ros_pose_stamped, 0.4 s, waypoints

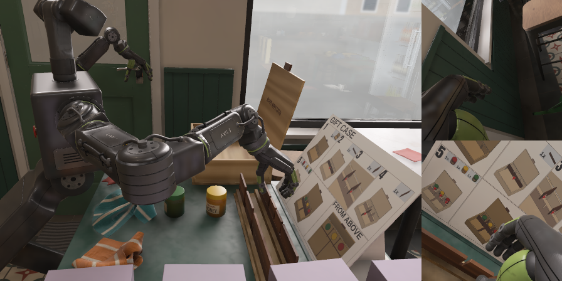R 468 -423 915, -1 0 -100, 93 -38 -1, 36, tips 15 21 124, 21 72 125, 4 72 125, -12 73 122, -27 75 109. L 355 499 1030, 0 0 -100, -100 0 0, 96, tips 15 12 123, 21 -106 124, 4 -106 125, -13 -107 122, -28 -104 102. Base. Camera -16 -988 1347, 43 82 -38, 89 -45 4
right_pose: {position: {x: 0.4682, y: -0.4232, z: 0.9147}, orientation: {x: -0.830, y: -0.557, z: 0.002, w: 0.003}}
right_gripper: {position: 0.0358}
right_thumb: {thumb_x: 0.0151, thumb_y: 0.0214, thumb_z: 0.1242}
right_index: {index_x: 0.0209, index_y: 0.0721, index_z: 0.1249}
right_middle: {middle_x: 0.0041, middle_y: 0.0724, middle_z: 0.1251}
right_ring: {ring_x: -0.0124, ring_y: 0.0727, ring_z: 0.1217}
right_little: {little_x: -0.0273, little_y: 0.0750, little_z: 0.1091}
left_pose: {position: {x: 0.3551, y: 0.4985, z: 1.0296}, orientation: {x: 0.707, y: -0.707, z: 0.000, w: 0.001}}
left_gripper: {position: 0.0960}
left_thumb: {thumb_x: 0.0151, thumb_y: 0.0120, thumb_z: 0.1231}
left_index: {index_x: 0.0211, index_y: -0.1056, index_z: 0.1242}
left_middle: {middle_x: 0.0040, middle_y: -0.1062, middle_z: 0.1253}
left_ring: {ring_x: -0.0125, ring_y: -0.1069, ring_z: 0.1215}
left_little: {little_x: -0.0281, little_y: -0.1044, little_z: 0.1022}
base: {forward: 0.0000, left: 0.0000, turn_left: 0.000}

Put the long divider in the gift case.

right_pose: {position: {x: 0.4694, y: -0.4235, z: 0.9043}, orientation: {x: -0.831, y: -0.557, z: 0.001, w: 0.002}}
right_gripper: {position: 0.0364}
right_thumb: {thumb_x: 0.0152, thumb_y: 0.0206, thumb_z: 0.1241}
right_index: {index_x: 0.0209, index_y: 0.0722, index_z: 0.1249}
right_middle: {middle_x: 0.0041, middle_y: 0.0728, middle_z: 0.1249}
right_ring: {ring_x: -0.0125, ring_y: 0.0724, ring_z: 0.1217}
right_little: {little_x: -0.0273, little_y: 0.0749, little_z: 0.1091}
left_pose: {position: {x: 0.3550, y: 0.4986, z: 1.0296}, orientation: {x: 0.707, y: -0.707, z: 0.000, w: 0.001}}
base: {forward: -0.0002, left: -0.0002, turn_left: 0.000}
